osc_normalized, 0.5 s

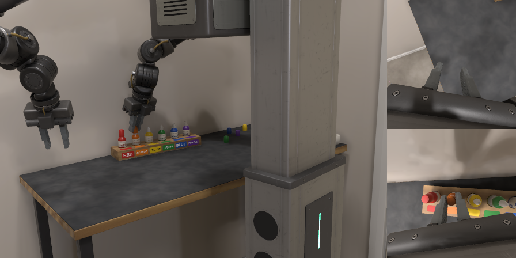R 616 -89 98, 41 2 -91, 6 -100 0, 18. L 450 274 148, 29 -24 -93, -63 -78 0, 38. Base. Camera -593 719 425, 72 -65 -23, -68 -74 -4

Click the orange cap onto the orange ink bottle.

[-0.001, 0.001, -0.037, 0.000, 0.000, 0.000, 0.99, 0.000, 0.000, 0.000, 0.000, 0.000, 0.000, 0.31, 0.000, 0.000, 0.000]
